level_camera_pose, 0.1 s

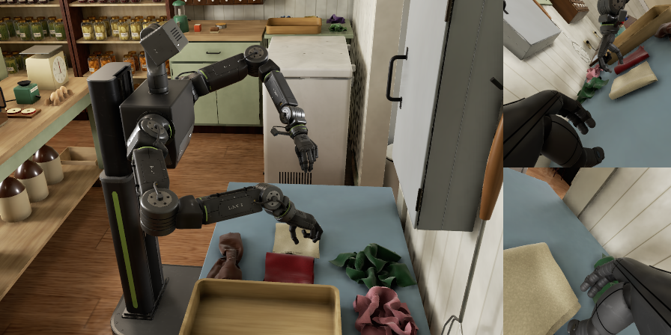R 130 858 1154, 8 100 1, 99 -8 13, 38, tips 13 15 104, 20 65 105, 5 65 105, -8 34 55, -18 33 50. L 161 798 1479, 10 95 -29, -31 31 90, 25, tips 13 -21 104, 20 -58 105, 5 -58 105, -9 -34 55, -18 -33 50. Base. Camera 1675, -1 47 88, 100 3 0
R533715539508600501599492513038t500500500i500500500m500500500r500500500l500500500 L540699620510595471469531590025t500500500i500500500m500500500r500500500l500500500 B500500500

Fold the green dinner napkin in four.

R537712533514599504596485524039t500499500m500499500 L540700620510595471469531590025l501500499
